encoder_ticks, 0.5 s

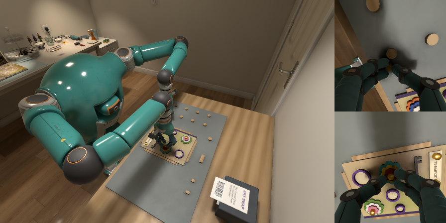R joints 111 43 -71 104 90 -93 -88, 465 -23 54, 4 -2 -100, -99 13 -4, 12, tips 0 -14 146, 12 15 147, -12 15 146. L joints 103 75 -75 137 -89 82 62, 363 177 24, 0 0 -100, 92 -39 0, 4, tips 0 11 144, 12 -10 145, -12 -10 145. Torso joints 388. Base. Camera 690 -394 641, -36 64 -67, 88 47 -3
3309,2538,1236,3226,3068,992,1049,12,0,-14,146,12,15,147,-12,15,146,3222,2907,1191,3604,1031,2985,2757,4,0,11,144,12,-10,145,-12,-10,145,388,0,0,2048

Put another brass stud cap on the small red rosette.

3303,2539,1237,3265,3065,991,1086,13,0,-15,146,12,15,147,-12,15,146,3223,2908,1192,3604,1033,2986,2755,0,0,9,144,12,-9,145,-12,-8,145,388,0,0,2048
